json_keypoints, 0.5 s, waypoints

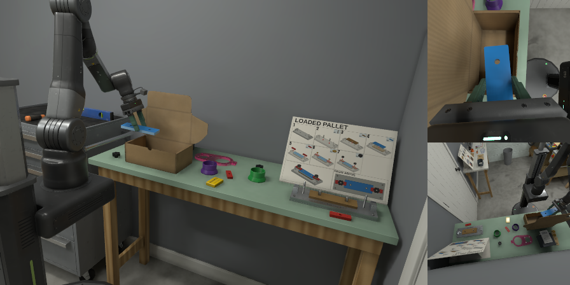R 443 -40 1030, 9 -36 -93, -99 -14 -4, 56. Base. Camera -614 -826 1382, 89 35 -30, 39 -92 7
{"arm": {"points": [431.6, 3.3, 1141.0, 480.0, -34.7, 1031.3, 405.2, -45.2, 1027.9]}, "base": [0.0, 0.0, 0.000]}

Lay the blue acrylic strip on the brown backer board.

{"arm": {"points": [403.3, -152.7, 1136.3, 454.5, -187.7, 1028.4, 394.5, -214.4, 1028.6]}, "base": [-0.1, -0.1, 0.000]}
